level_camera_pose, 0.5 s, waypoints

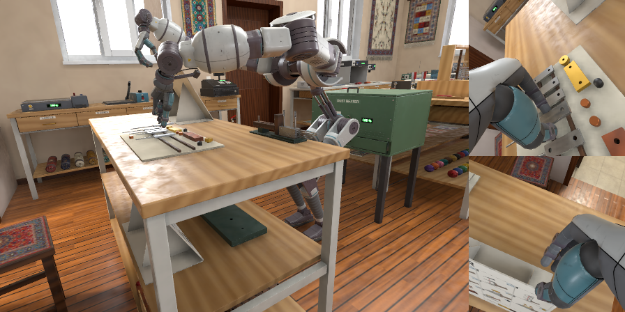R -463 -114 1610, 55 83 4, -73 50 -46, 30, tips 21 33 153, 30 83 154, 6 83 154. L -284 150 997, -14 99 -10, 56 0 -83, 7, tips 21 -39 153, 24 -78 154, 9 -55 80. Camera 1034, -1 29 96, 100 4 0
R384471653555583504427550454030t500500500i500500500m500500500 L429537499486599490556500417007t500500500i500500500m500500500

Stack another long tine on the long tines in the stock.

R384471652555584504427550454029 L460525492491599486585500447000t501486497i502512496
